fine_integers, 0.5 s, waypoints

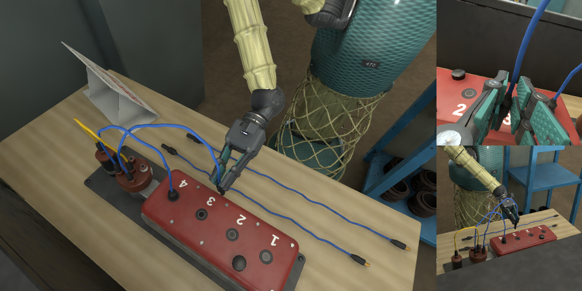R 878 -353 1074, 93 -19 -32, -22 -97 -7, 15. Camera 1123 -275 1566, -55 -20 -81, -35 94 1
87819,-35270,107441,24732,-3455,17819,1528

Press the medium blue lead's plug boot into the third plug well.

93662,-37395,107067,23356,-2101,19141,923
